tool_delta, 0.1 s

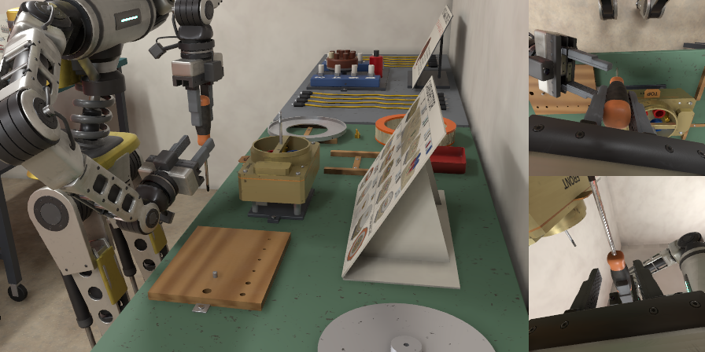R -148 357 1125, 44 -36 82, -88 1 47, 48. L -136 310 1151, 0 100 0, 47 0 88, 29. Base. Camera 529, -1 36 93, 100 4 0

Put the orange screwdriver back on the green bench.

R500501519500500500500 L500500500500500500485 B500500500
